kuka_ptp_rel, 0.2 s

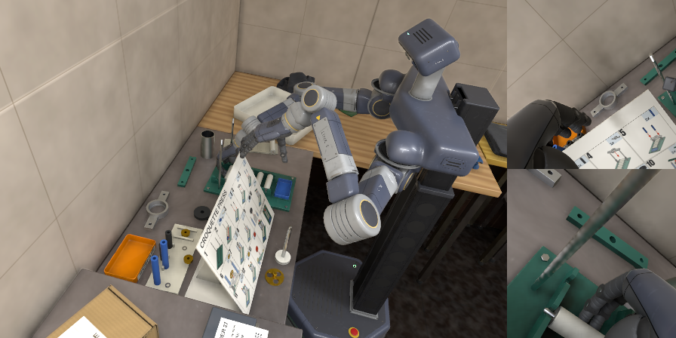R joints 8 77 -92 63 55 -68 62, 597 -4 840, -18 -1 -98, 98 0 -18, 19, tips 15 28 124, 24 62 125, 7 63 126, -10 43 56, -22 42 50. L joints 64 101 -53 112 85 -96 49, 437 230 1142, 0 0 -100, -100 0 0, 96, tips 15 12 123, 21 -106 124, 4 -106 125, -13 -107 122, -28 -104 102. Torso joints 552. Base. Camera 343 1035 1744, 12 -77 -63, -97 -23 10

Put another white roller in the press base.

R: PTP_REL {A1 0.03, A2 0.12, A3 0.11, A4 0.09, A5 0.06, A6 -0.16, A7 -0.04}
R: GRIP(22.4)
R: SET_thumb({thumb_x -0.5, thumb_y -5.8, thumb_z 1.1})
R: SET_index({index_x 0.4, index_y 5.3, index_z 0.6})
R: SET_middle({middle_x 0.1, middle_y 5.2, middle_z 0.7})
